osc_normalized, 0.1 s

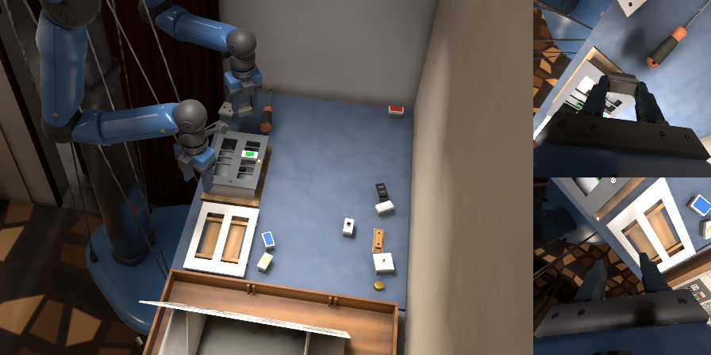R 284 -161 989, 0 0 -100, 97 -25 0, 53. L 266 162 962, 0 0 -100, 71 71 0, 44. Base. Camera 851 -1077 2214, -25 61 -75, 92 38 0

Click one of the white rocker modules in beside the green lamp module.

[0.000, 0.000, 0.000, 0.000, 0.000, 0.000, -0.12, 0.000, 0.000, 0.000, 0.000, 0.000, 0.000, 0.25, -0.007, 0.003, -0.033]
